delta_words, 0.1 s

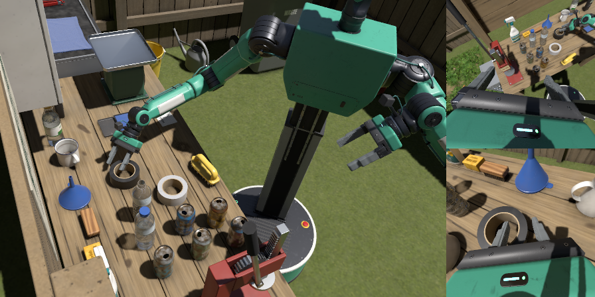R -258 1205 1006, -35 64 -68, -89 0 46, 50. L 420 696 686, -73 67 -15, 7 29 96, 110. Camera 1259, 10 72 69, 99 -14 0

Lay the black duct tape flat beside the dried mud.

R left 3 down 9 near 3 tipaway 0 close 40 L right 0 tipaway 0
